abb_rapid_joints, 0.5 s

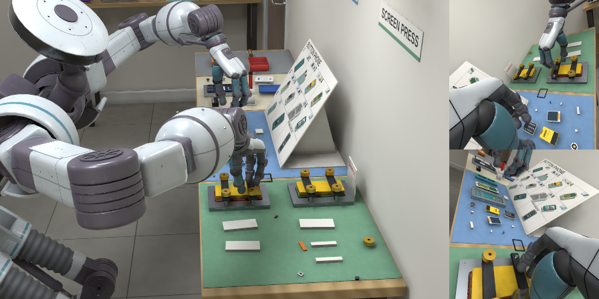R joints -28 125 67 128 88 -41 19, 618 -69 62, 3 4 -100, 55 84 5, 31, tips 23 32 153, 34 84 155, 9 83 154. L joints 134 77 -75 131 97 -70 15, 570 241 162, -1 0 -100, -74 67 1, 30, tips 22 -33 153, 34 -83 155, 9 -83 154. Torso joints 275. Camera 593 -1417 838, -2 89 -45, 100 1 -2
T_ROB_R: MoveAbsJ [-27.8,125.4,66.9,128.0,88.2,-41.5,19.1], vmax, fine, tool0;
T_ROB_R: g_MoveTo 30.7;
T_ROB_R: Set_thumb [23.2,32.2,153.2];
T_ROB_R: Set_index [34.2,83.5,154.8];
T_ROB_R: Set_middle [9.4,83.0,154.3];
T_ROB_L: MoveAbsJ [134.3,76.7,-75.4,131.2,97.4,-70.0,15.5], vmax, fine, tool0;
T_ROB_L: g_MoveTo 30.0;
T_ROB_L: Set_thumb [21.8,-32.9,153.1];
T_ROB_L: Set_index [34.0,-83.4,154.9];
T_ROB_L: Set_middle [8.9,-83.2,154.3];
Set_torso [274.9];

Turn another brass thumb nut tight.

T_ROB_R: MoveAbsJ [-27.9,123.0,66.6,126.3,91.7,-41.7,13.2], vmax, fine, tool0;
T_ROB_R: g_MoveTo 30.5;
T_ROB_R: Set_thumb [21.5,32.8,153.7];
T_ROB_R: Set_index [34.2,83.6,154.8];
T_ROB_R: Set_middle [9.3,83.6,154.3];
T_ROB_L: MoveAbsJ [134.3,76.7,-75.4,131.3,97.3,-70.0,15.6], vmax, fine, tool0;
T_ROB_L: g_MoveTo 30.2;
T_ROB_L: Set_thumb [21.7,-33.0,153.1];
T_ROB_L: Set_index [33.9,-84.0,154.4];
T_ROB_L: Set_middle [8.8,-83.4,154.6];
